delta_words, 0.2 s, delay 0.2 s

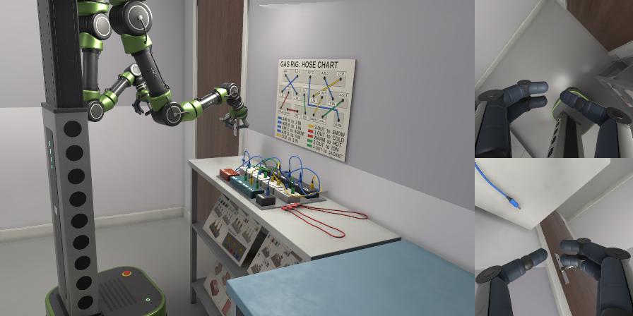R -7 305 1859, -17 77 61, -95 -29 9, 16, tips 0 -18 130, 12 17 131, -12 16 131. L -503 276 2014, -11 94 33, 89 24 -38, 16, tips 0 17 130, 12 -16 131, -12 -16 130. Base. Camera 1334, 1 24 97, 100 -3 0

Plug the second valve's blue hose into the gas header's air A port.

R right 23 down 42 away 5 tipaway 0 close 1t500500500i500500500m500501499 L right 1 down 1 away 2 tipaway 0 open 1t500500500i500501500m500501500
